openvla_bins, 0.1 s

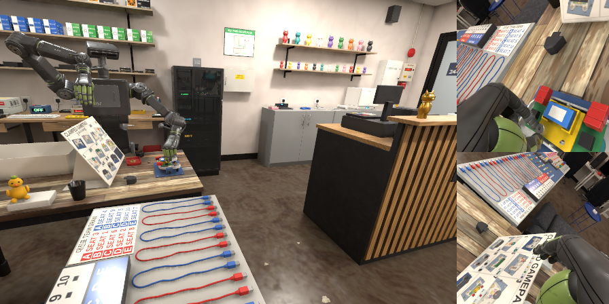R -715 -263 1105, -4 95 32, 41 31 -86, 96, tips 15 -12 123, 21 106 124, 4 106 125, -13 107 122, -28 104 102. L -330 43 1193, -3 94 33, 22 -32 92, 0, tips 13 -38 123, 16 -57 124, 7 -44 64, -10 -41 57, -22 -41 52. Base. Camera 1244, 4 -95 -32

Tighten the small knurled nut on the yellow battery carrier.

128 128 128 128 128 128 255 128 128 128 128 128 128 128 128 128 128 128 128 128 128 128 129 128 129 129 106 121 4 128 130 128 128 126 128 128 128 129 128 128 128 128 128 128 128 128 128
